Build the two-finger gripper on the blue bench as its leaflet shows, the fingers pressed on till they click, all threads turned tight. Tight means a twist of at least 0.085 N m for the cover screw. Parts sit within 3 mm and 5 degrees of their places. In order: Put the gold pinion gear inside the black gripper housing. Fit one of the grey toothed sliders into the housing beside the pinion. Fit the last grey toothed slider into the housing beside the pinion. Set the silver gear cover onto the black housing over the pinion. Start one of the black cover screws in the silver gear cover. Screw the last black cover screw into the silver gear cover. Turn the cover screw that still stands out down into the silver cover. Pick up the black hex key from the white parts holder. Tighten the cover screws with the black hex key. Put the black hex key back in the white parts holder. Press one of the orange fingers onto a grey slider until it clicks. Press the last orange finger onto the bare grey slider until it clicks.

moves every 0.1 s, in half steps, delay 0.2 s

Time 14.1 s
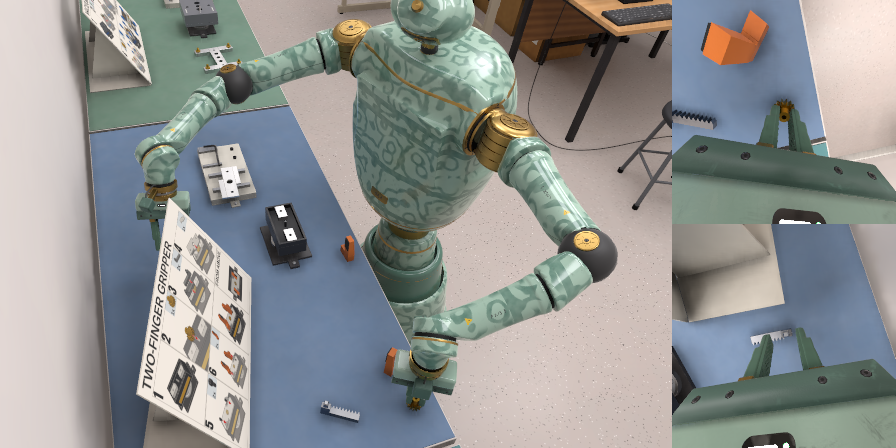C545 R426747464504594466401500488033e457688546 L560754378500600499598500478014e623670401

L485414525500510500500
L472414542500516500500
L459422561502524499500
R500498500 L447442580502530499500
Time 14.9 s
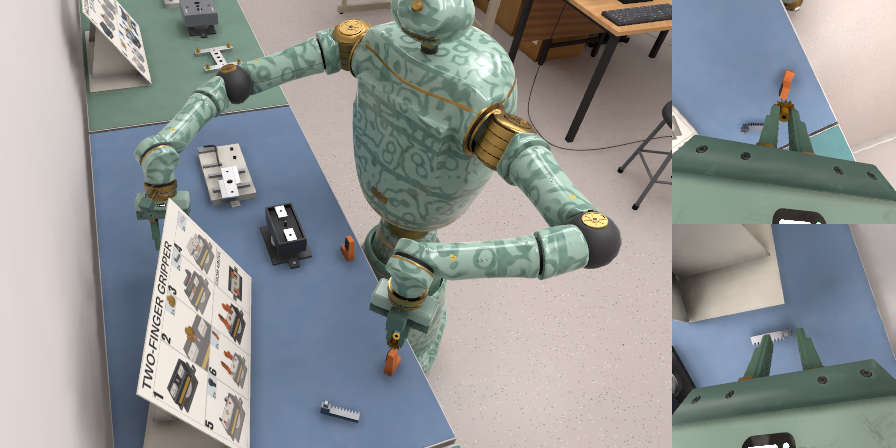C545 R426747463504594466401500488033e457687546 L547727398500600499588499452014e620661401

L430496609503544501500
L430498609501544502500
L430498609501544502500
L428498610501542502500
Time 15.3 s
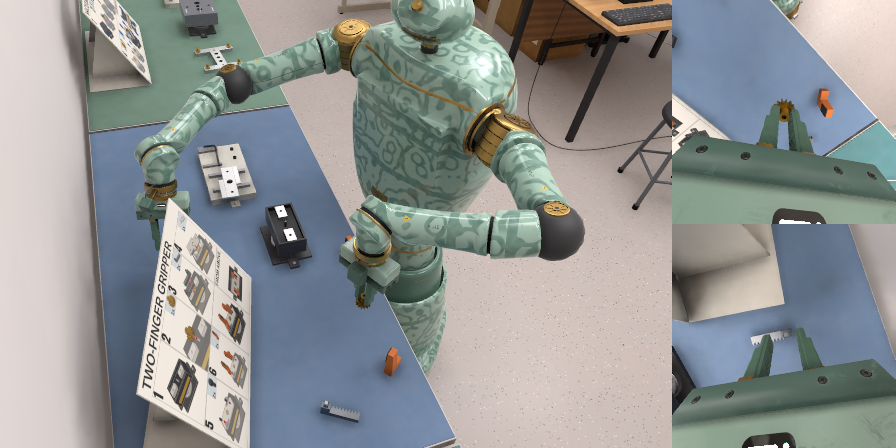C545 R426747463504594466401500488033e457687546 L533726420501600499569499428014e603656400

L429498612501542502500
L429498612501544502500
L429496612501544502500
L428498610501542502500
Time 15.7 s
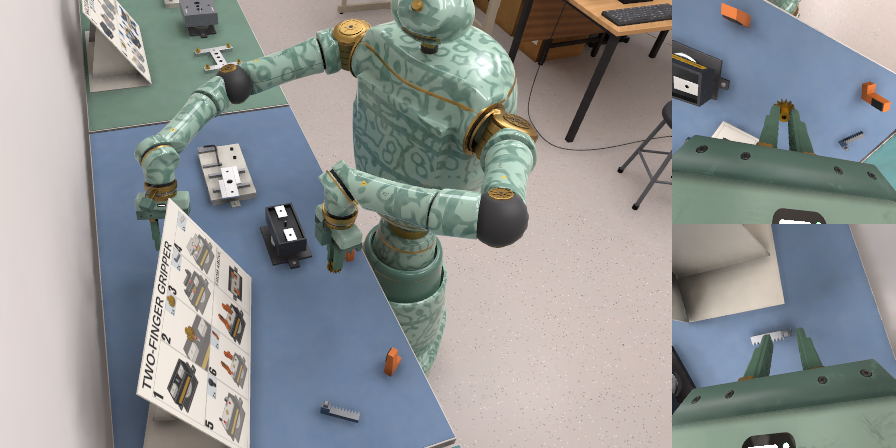C545 R426747464504594466401500488033e457687546 L519726443500600499544499410014e581654405

L430500609501542502500
L433502607501542502500
L438506599501538502500
L443514592501536502500
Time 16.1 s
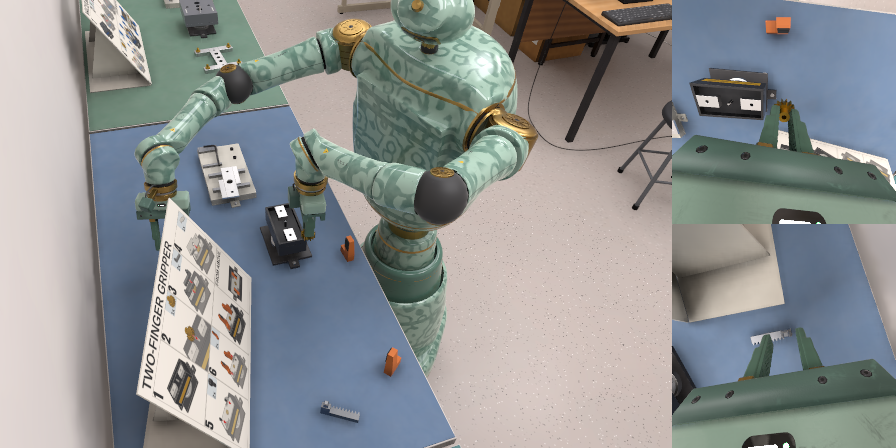C545 R425747464504594466401500488033e457687546 L505726465500600499515499401014e559654416

L449522579501530502500
L464532556501522502500
L479536531501512502500
L493524511
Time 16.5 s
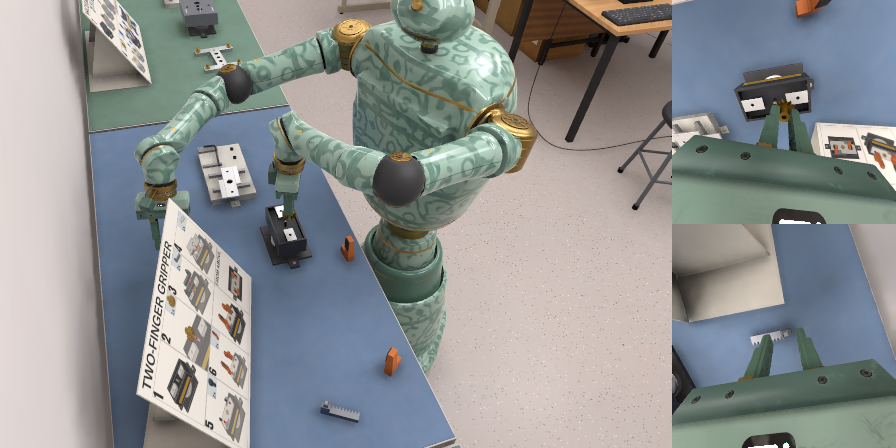C545 R425747464504594466401500488033e457687546 L494729483500600499491499400014e544658430

L498508504
L501500502
hold
hold
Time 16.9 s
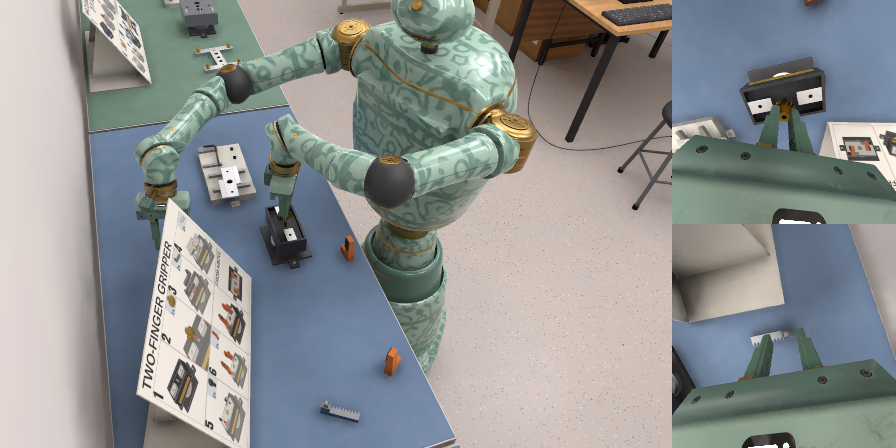C545 R426747464504594466401500488033e457687546 L492733485499600500488500401014e541663434

L502504499
L504508500500502500500
L504510500
L503510501498500501500
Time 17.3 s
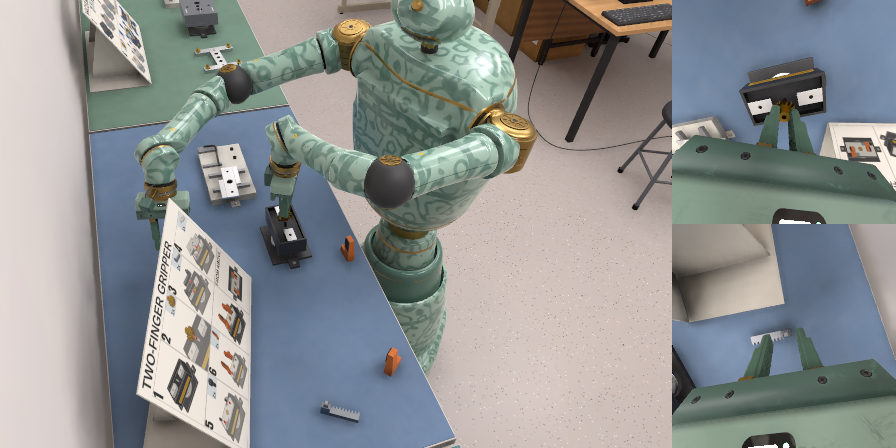C545 R426747464504594466401500488033e457687546 L492734485499600500488500401014e541663434

L502510499
L503510501
L503510501
L501512502
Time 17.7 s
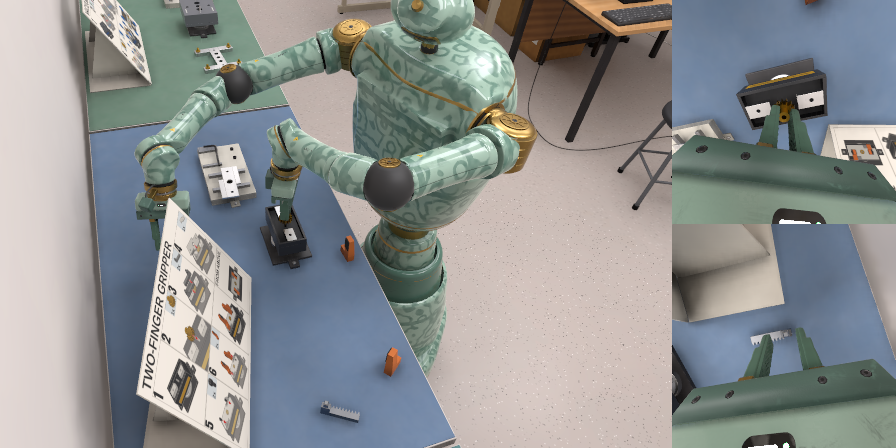C545 R426747464504594466401500488033e457687546 L492737485499600499487499401014e541664433

L500512500
L501512502
L501510502
L501510502
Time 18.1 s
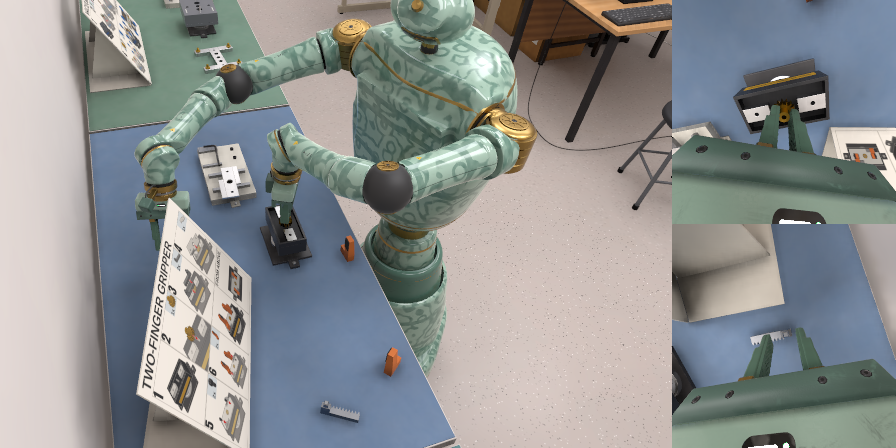C545 R426747464504594466401500488033e457687546 L492739485499600499487499401014e540666433

L501510502
L501506502
hold
hold
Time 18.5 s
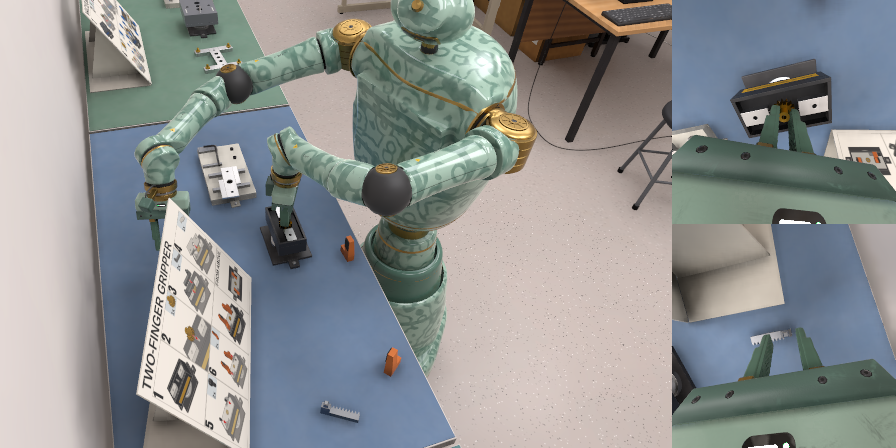C545 R426747464504594466401500488033e457687546 L492742485499600499487499401014e540668434

L501500502500500500512
hold
hold
hold
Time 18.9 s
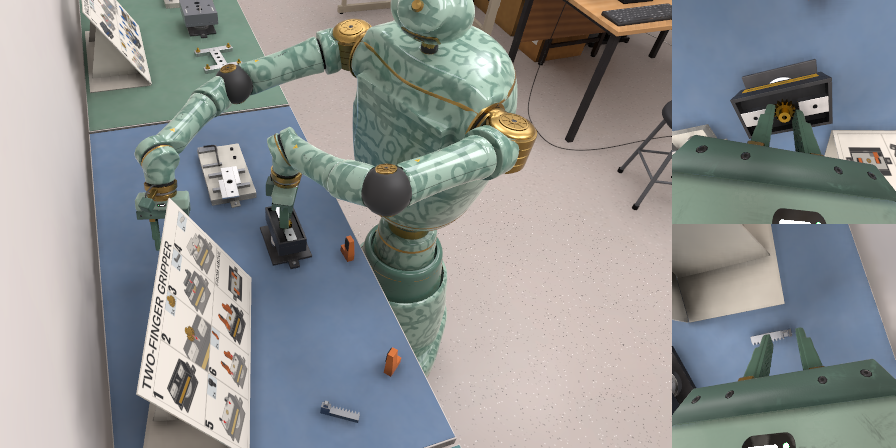C545 R426747464504594466401500488033e457687546 L492742485499600499487499401026e540668434

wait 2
R500520500 L502486499
R499538498 L502472496
R499546498 L504464484500494500500
R501540497 L509462464500486500500
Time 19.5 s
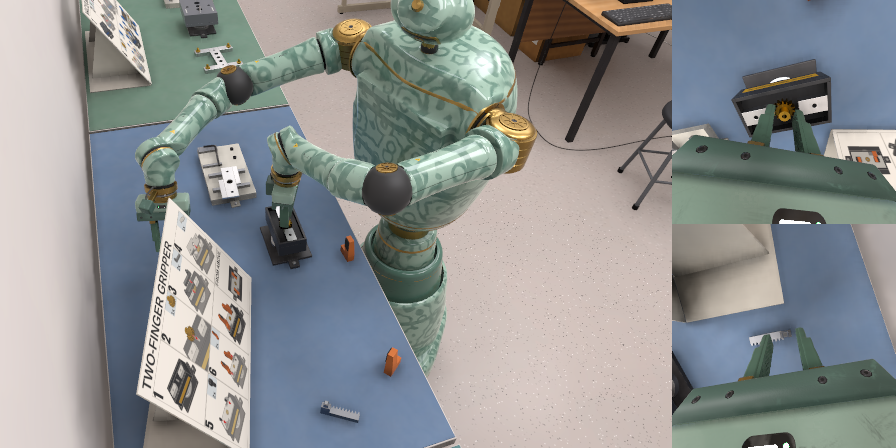C545 R426750464504594466401500488033e457688546 L492740485499600499487499401026e540667434

R502526499 L516468433500474500500
L524480407502466499500
L526492391502460499500
L528500386500458500503
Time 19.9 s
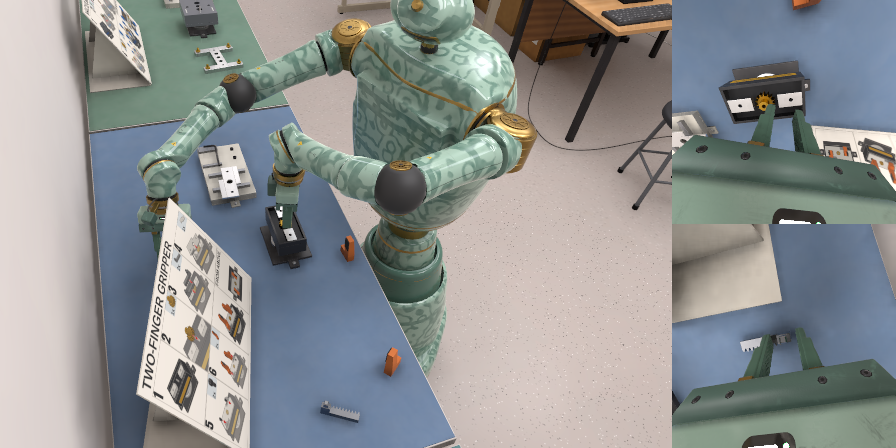C545 R425757463505594466401500488033e459692543 L495733475499600499500499400026e545661428

L530504385499456498500
L530508382499456498500
L529508380500456500500
L529508380500456500500
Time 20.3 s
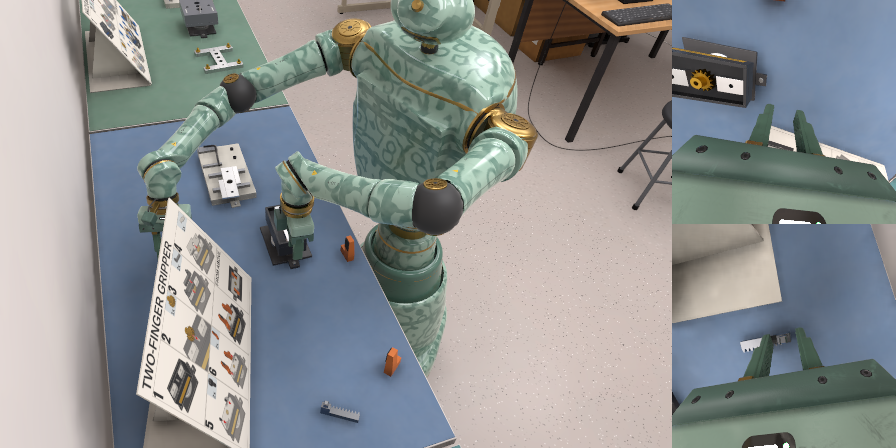C545 R425757463504594466401500488033e459692543 L500733451499600500531500405029e558660416

L529508380499454498500
L531508379499454498500
L529508380500456500500
L531510379500456500503
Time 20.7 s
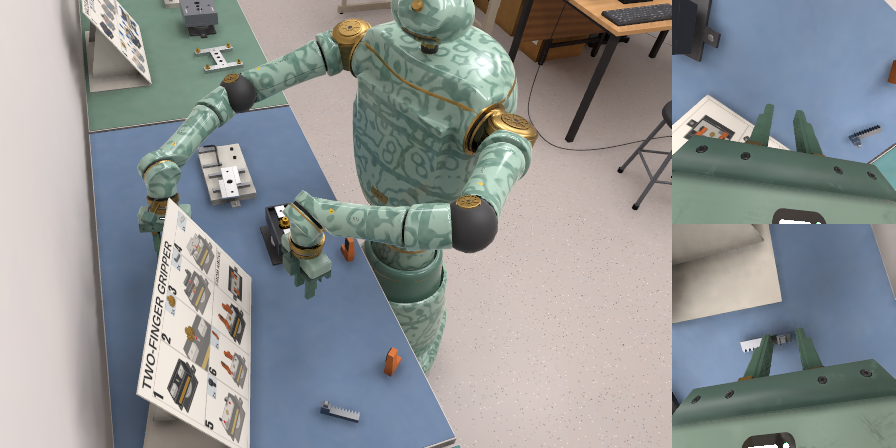C545 R425757463504594466401500488033e459692543 L506735426500600500560500420029e571661407

L530510382499456498500
L529510383497456499500
L525512390498458501500
L527516396498460501500
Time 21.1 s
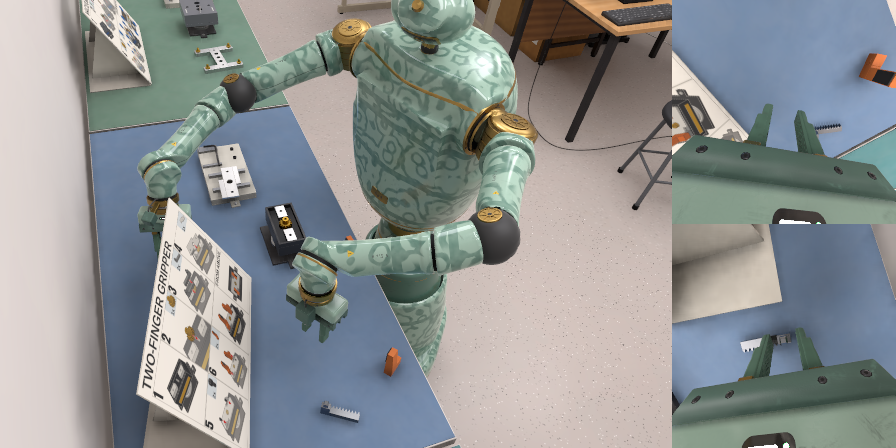C545 R425757463504594466401500488033e459692543 L511738401501600501582500443032e580663403

R501500502 L524522407498466501500
L518528420498470501500
L512536446498480501500
L507536473498490501500
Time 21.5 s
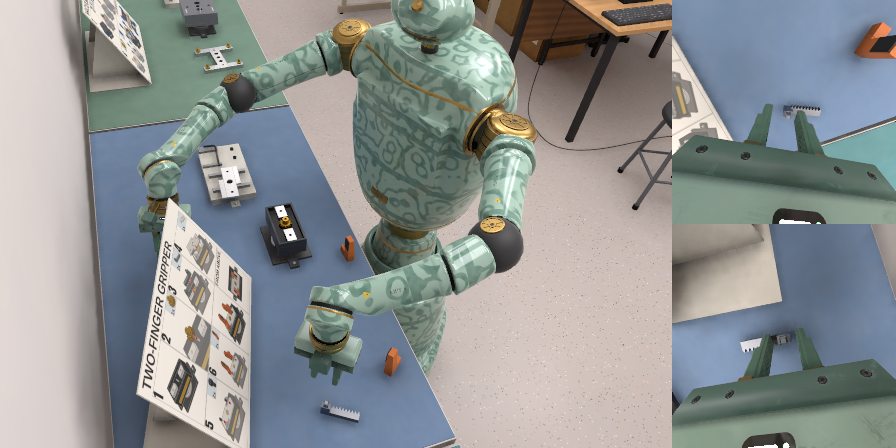C545 R425757463504594466401500488033e459692543 L516742380500600501595500467032e583667402

L501522490498496501500
L499506498
hold
hold
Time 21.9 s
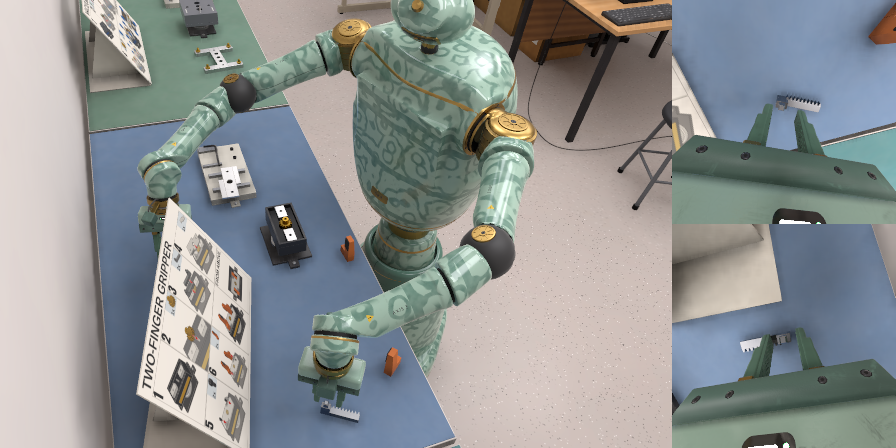C545 R425757463504594466401500488033e459692544 L517748374500600501597501475032e581672403

R500498500500500500467
hold
hold
hold
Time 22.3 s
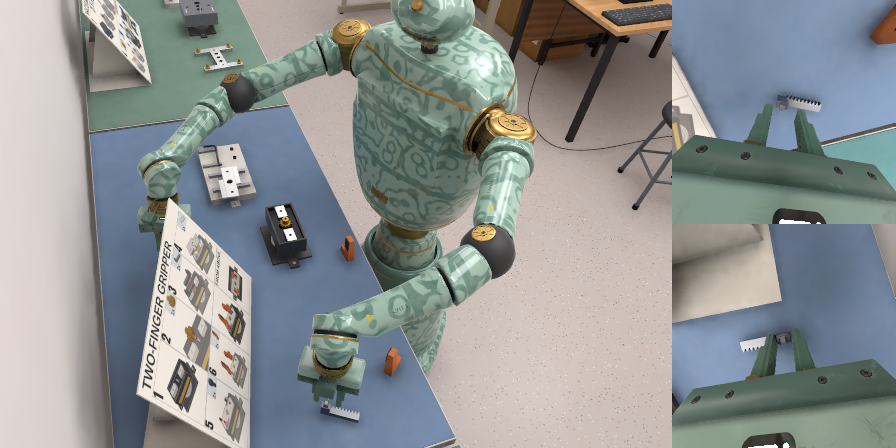C545 R425757463504594466401500488017e459692543 L517748374500600500597501475032e581672403

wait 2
R503490501
R504480502500498500500
R515470514500490500500
R529464529500478500500
R552458548500462500500
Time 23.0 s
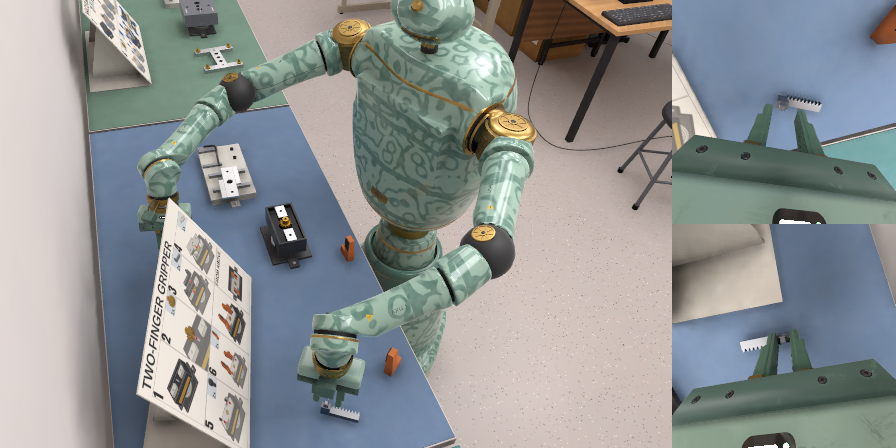C545 R426755463504594466401500487017e459691544 L517748374500600500597501475032e581672403

R572454567500448500500
R588454578500438500500
R596452580501432497500
R603450572502426496500
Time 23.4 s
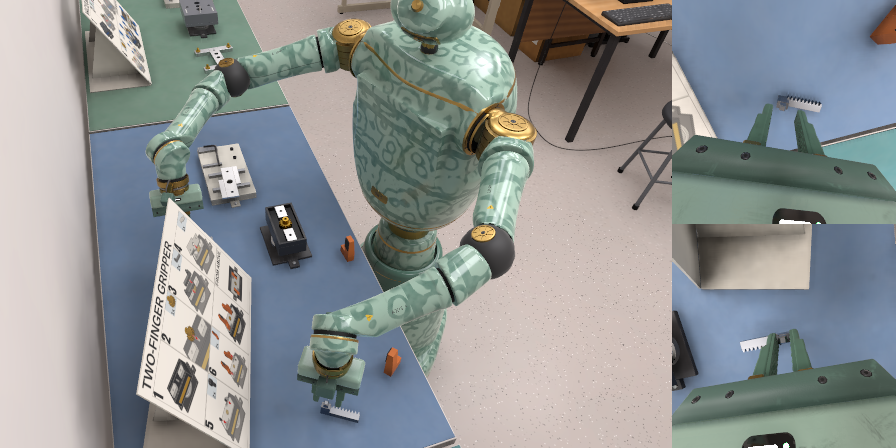C545 R435747472511594468407499464017e454688557 L517748374500600500597501475032e581672403

R610450560503422498500
R616450538502420499500
R619448520501420497500
R621448496501422497500
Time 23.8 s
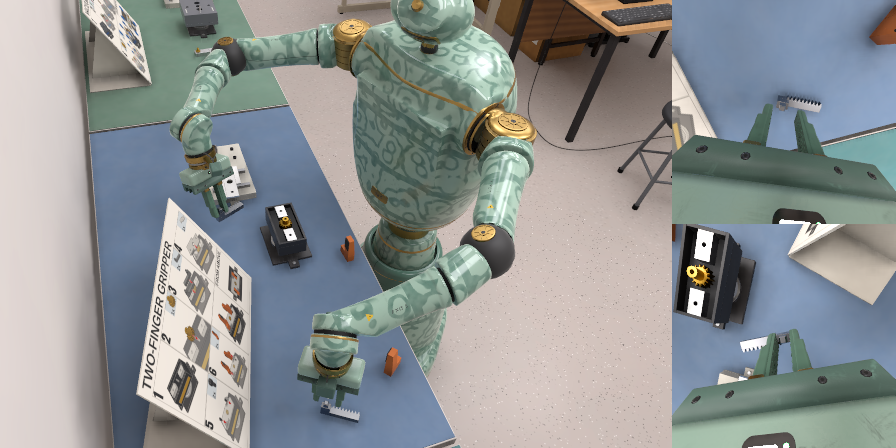C545 R456737486526594478436499423017e452681570 L517748374500600500597501475032e581672403

R616454476502426499500e506476420
R610464465502430499500
R605474461502434499500
R591500465499444498500
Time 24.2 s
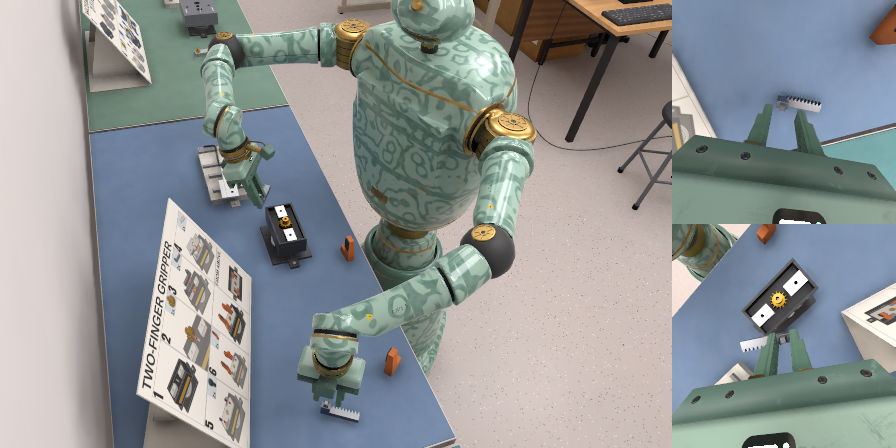C545 R479728486534594495486500401017e452676561 L517748374500600500597500475032e581672403

R572526472499456498500
R542542484499472498500
R519542493500488500500
R506526499
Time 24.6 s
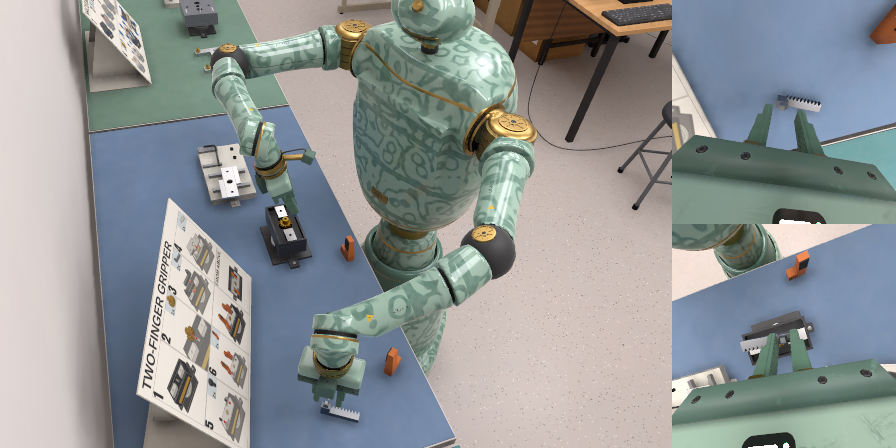C545 R498727479534594509526500404017e456674542 L517748374500600500597501475032e581672403

R501508502500500500500
hold
hold
R500508500495500512500
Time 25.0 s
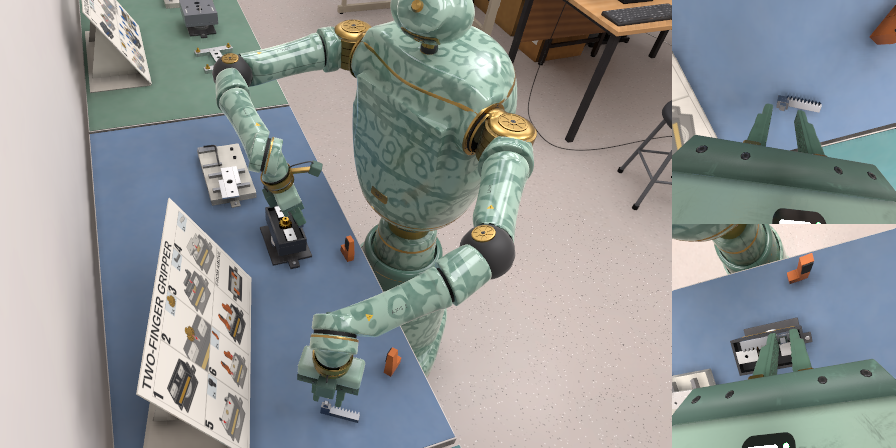C545 R500733478534593511532500405017e458677539 L517748374500600500597501475032e581672403

R500516500492500526500
R503516501489500532500
R503512501488500530500
R502512503492500518500
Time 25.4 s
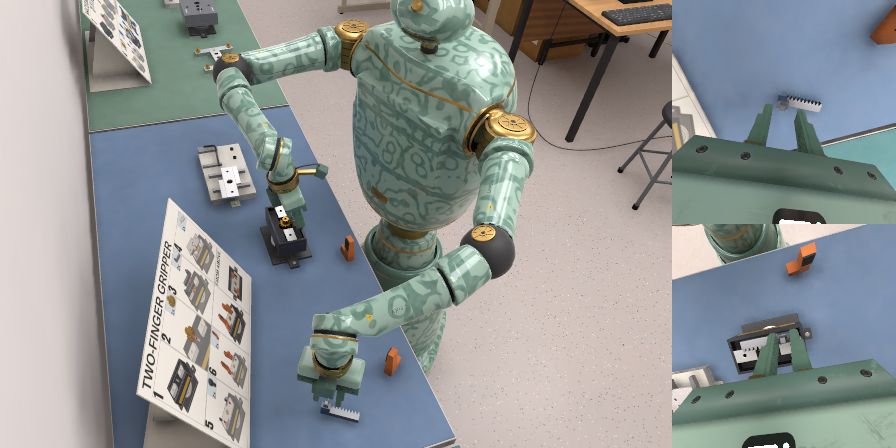C545 R500736478522597508532500405017e458676539 L517748374500600500597500475032e581672403

R501510502
R501506502502500496500
R503502501504500491500
R501500502506500483500
